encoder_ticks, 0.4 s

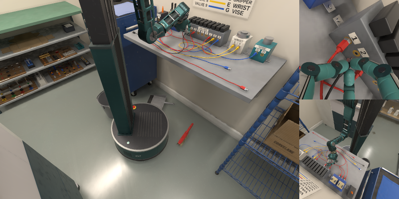R joints -42 0 111 34 -85 50, 375 342 937, 57 51 -64, 81 -44 38, 5, tips 0 -10 149, 9 5 153, -10 6 151. Torso joints 759. Base. Camera 162 -794 1391, -5 69 -72, 100 4 -3
1576,2051,3305,2434,1084,2612,5,0,-10,149,9,5,153,-10,6,151,759,0,0,2048

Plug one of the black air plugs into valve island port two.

1565,2063,3289,2420,1108,2630,14,0,11,135,10,6,153,20,-11,124,759,0,0,2048
